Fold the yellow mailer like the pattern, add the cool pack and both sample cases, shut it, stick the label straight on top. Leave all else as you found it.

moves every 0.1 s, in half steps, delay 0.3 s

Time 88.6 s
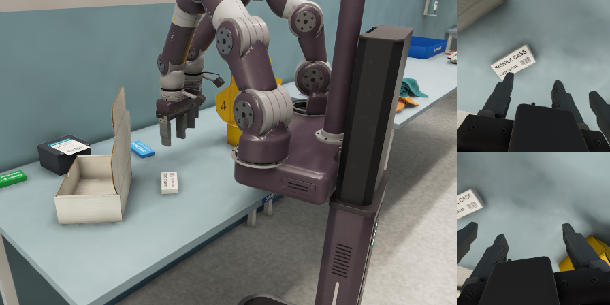C525 R470617555500600500504500600086e517510546 L458621524500600500551500586060e485508492

hold
hold
hold
hold
hold
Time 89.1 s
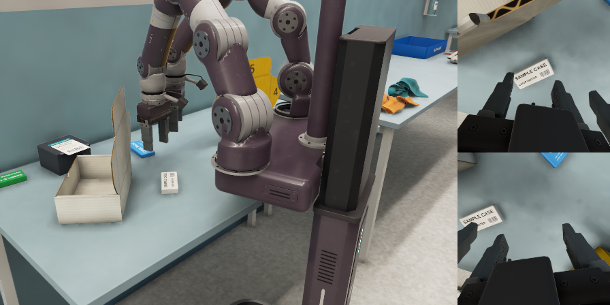C525 R462616549499600500502500600086e508509541 L451621518500600500549500587060e478508486

hold
hold
hold
hold
R470486517491476514500
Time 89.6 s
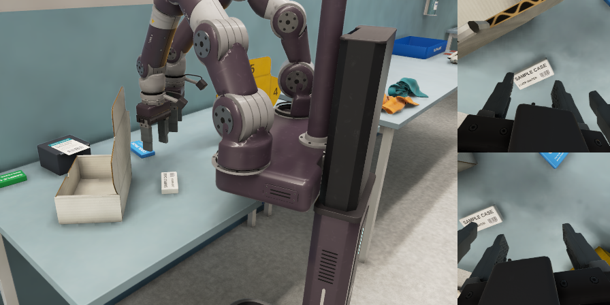C525 R461617549500600500502500600086e508509541 L450621518500600500549500587060e477508486

R440472536482454527500
R428466546481444536500
R428466546484444539500
R427466544489446547500
R428466540494454553500
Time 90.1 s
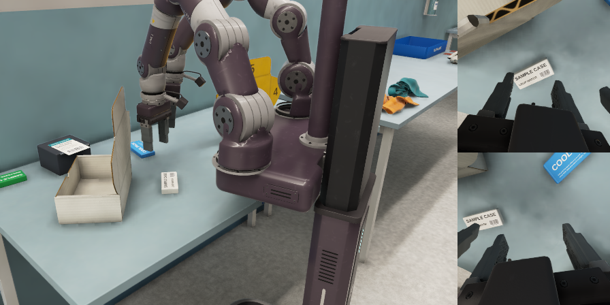C525 R452613553488599490480508598086e508510547 L450621518500600500549500587060e477508486

R454476526499472538500
hold
R500496500
hold
R500502500499506497500
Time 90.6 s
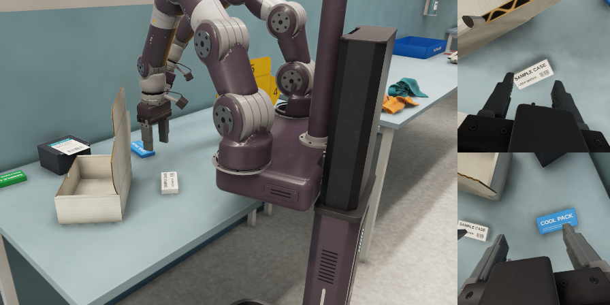C525 R436606563462588473443500582086e508513555 L450621518500600500549500587060e477508486

R492518504493530483500
R483534511489556466500
R479542516489572460500
R479544516493576461500
R479542516496578464500
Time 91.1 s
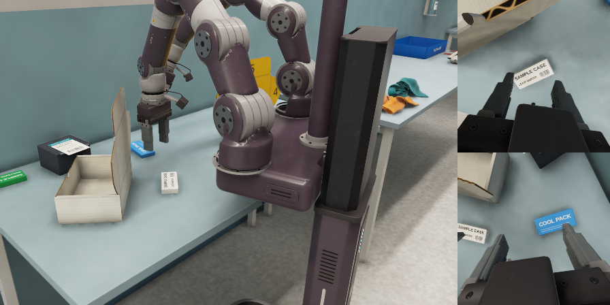C525 R436608563464590475451505587086e507514555 L450621518500600500549500587060e477508486

R480540514499580468500
R481542517503582469500
R481542517506582472500
R479542516508582477500
R480538514511578483500
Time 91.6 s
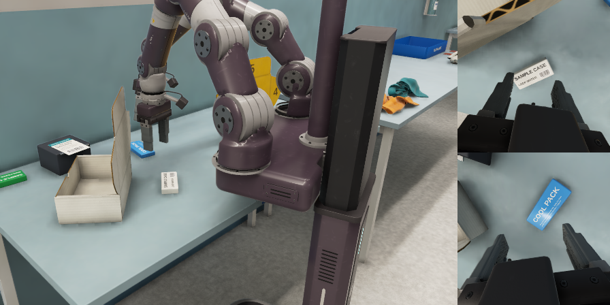C525 R430619568484598487522516596086e493524556 L450621518500600500549500587060e477508486

R488524509508550490500
R497506503503520497500
R503498499502504501500
hold
hold
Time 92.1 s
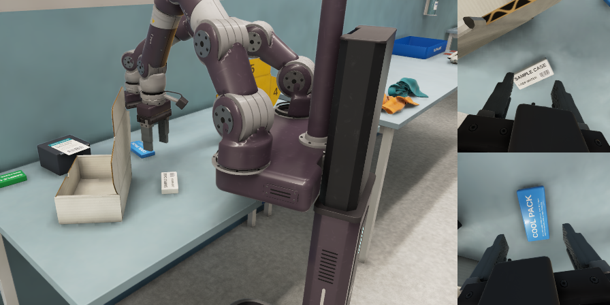C525 R424630572500600499578500563086e482538555 L450621518500600500549500587060e477508486

R503532499500498500500
R503566499500496500500
R505582498
R503574499
R503556499
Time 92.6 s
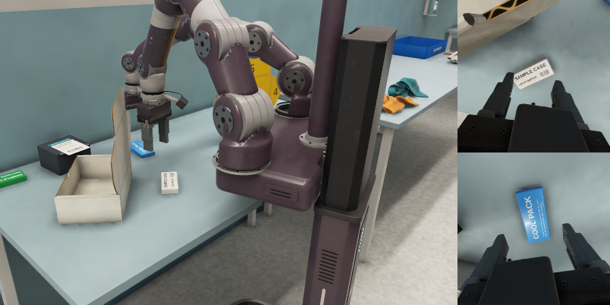C525 R425634572501600500578499562086e481543555 L450621518500600500549500587060e477508486

R503534499
R503516497
hold
hold
R502498501500500500495
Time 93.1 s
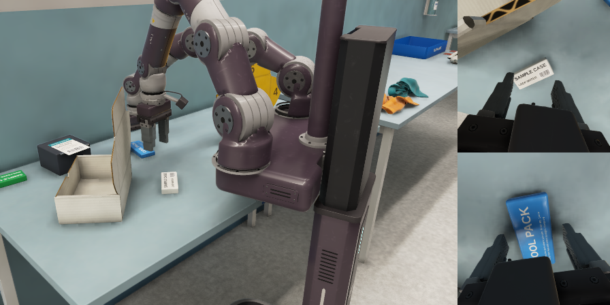C525 R425649572501600500578500563086e479551556 L450621518500600500549500587060e477508486

hold
R503498499500500500495
hold
R501498498500500500495
hold
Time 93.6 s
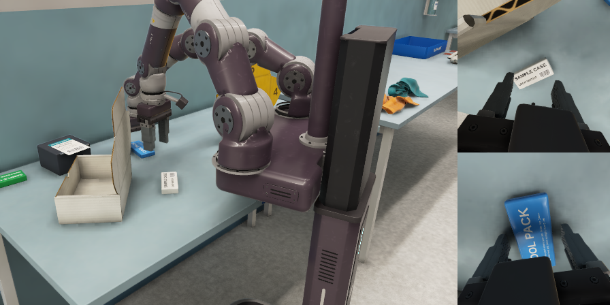C525 R425650572500600500578500563077e478551556 L450621518500600500549500587060e477508486

R501498498499500502495
hold
R503496499500500500495
hold
R502498501500500500495
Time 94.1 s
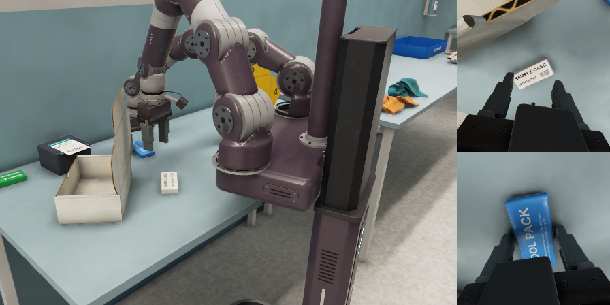C525 R425650572500600500578500563067e478551556 L450621518500600500549500587060e477508486

hold
R501498498500500500495
hold
R503498499500500500495
hold
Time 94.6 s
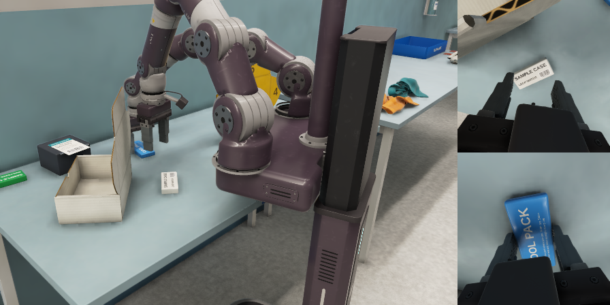C525 R425650572500600500578500563057e479551556 L450621518500600500549500587060e477508486

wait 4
R501492498
R501468498
R501440498
R503424499
R503422499
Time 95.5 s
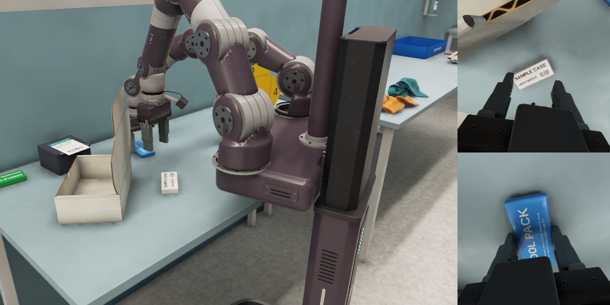C525 R425649572500600500578500563053e479550556 L450621518500600500549500587060e477508486

R503424499
R503428499
R503454499
hold
hold
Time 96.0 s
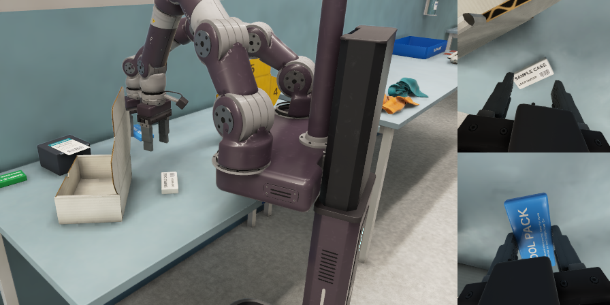C525 R425632572500600500578500563053e482539555 L450621518500600500549500587060e477508486

hold
R543498494501514498500 L507478475500494500500
R583500487501530498500 L511458451500488500500
R603496484500534500500 L513448439500486500500
R605496487501534498500 L511450440500486500500
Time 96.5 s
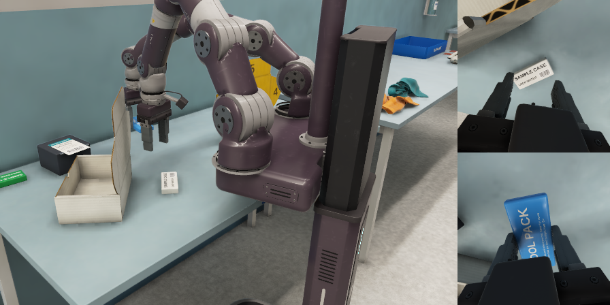C525 R426626572500600500578500562053e485534555 L450621518501600500549500587060e478507484

R601498490499534497500 L506452443500486500500
R601498490499532497500 L502452441498486499500
R603496490500530500500 L500450441497486501500
R603494490500530500500e550456497 L500450441497488501500e521488471
R605492491501530498500e547458498 L499450438498488499500e536480453
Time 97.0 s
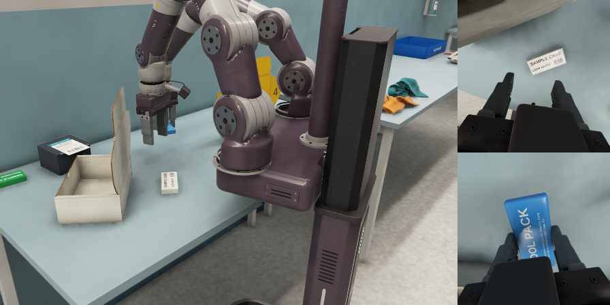C525 R450627569501600500592499538053e496521553 L452609504500600501539499592060e485499472

R605492493501530498500 L494450439500486500500
R603494497501530498500 L493452438501486504500
R601492502500532500500 L492452440502486507500
R603494509500534500500 L487452440504486512500
R602494518501534498500 L486454440505486515500
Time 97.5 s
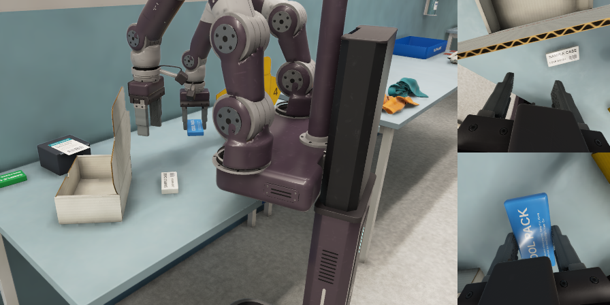C525 R479625567500600500600500508053e514508552 L451595487500600501526499597060e497492457

R595494532501536498500 L484454439503486516500
R591496543501538498500 L482454438502486518500
R587496553501538498500 L479454439502486518500
R585496560501538498500 L479454439500486517500
R581496563501538496500 L480454438498486518500
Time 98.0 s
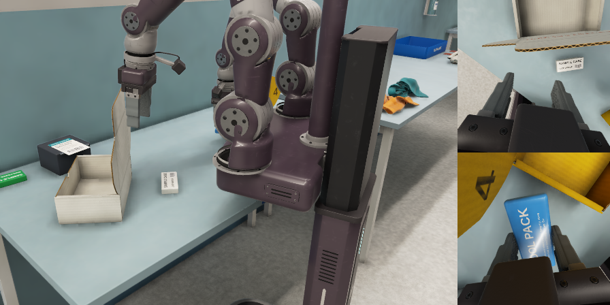C525 R505624572499600499597500477053e528503555 L447583472488599505514497599060e511491448

R578496566503538497500 L480454438498486518500
R577498568503538499500 L480454438498486518500
R576506568503536499500 L478452437496486518500
R567528562501532498500 L479452435494488517500
R556552552501526498500 L479456439492488516500
